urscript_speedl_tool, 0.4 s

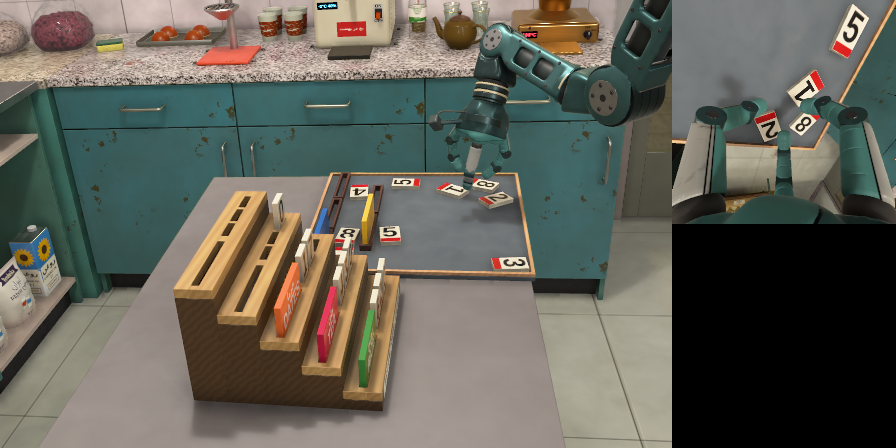R 220 573 1287, -13 96 25, 33 -20 92, 46, tips 0 -31 152, 27 15 152, -27 16 152. Base. Camera 644, -3 46 89, 100 6 0

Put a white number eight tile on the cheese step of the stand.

speedl(in_tool([-0.084, 0.132, 0.036, 0.22, -0.72, 1.54]), a=5)
rq_move(176)
set_thumb([0.000, 0.000, 0.000])
set_index([0.000, 0.000, 0.000])
set_middle([0.000, 0.000, 0.000])
set_base([0.000, 0.000, 0.000])
